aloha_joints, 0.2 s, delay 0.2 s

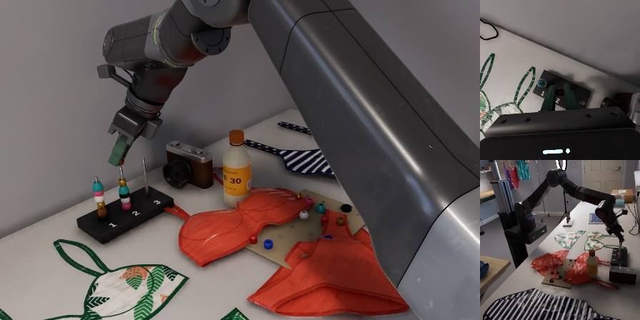R joints 3 66 38 24 56 127, 847 -30 144, 39 32 -87, 63 -77 0, 16. Torso joints 457. Base. Camera 77 274 526, 70 -55 -45, -62 -78 -1
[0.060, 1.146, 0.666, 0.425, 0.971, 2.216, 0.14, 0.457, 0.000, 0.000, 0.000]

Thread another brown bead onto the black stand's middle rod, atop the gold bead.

[0.059, 1.167, 0.668, 0.432, 0.949, 2.205, 0.00, 0.457, 0.000, 0.000, -0.001]
